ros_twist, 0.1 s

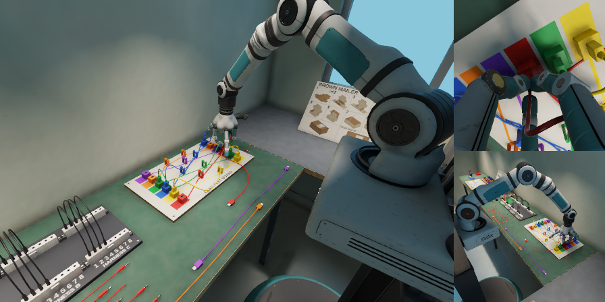R 619 -257 830, 0 0 -100, -2 100 0, 79, tips 0 -12 146, 12 -2 146, 68 93 131, -9 13 147, -110 -36 130. Base. Camera 162 533 1367, 41 -74 -54, -85 -52 7

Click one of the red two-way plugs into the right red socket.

twist: {linear: {x: 0.000, y: 0.000, z: 0.000}, angular: {x: 0.00, y: 0.00, z: 0.00}}
gripper: {position: 0.093}
thumb: {thumb_x: 0.000, thumb_y: -0.044, thumb_z: 0.003}
index: {index_x: 0.023, index_y: -0.013, index_z: -0.006}
middle: {middle_x: 0.000, middle_y: 0.000, middle_z: 0.000}
ring: {ring_x: -0.020, ring_y: 0.025, ring_z: -0.002}
little: {little_x: 0.000, little_y: 0.000, little_z: 0.000}
cmd_vel: {linear: {x: 0.000, y: 0.000}, angular: {z: 0.00}}
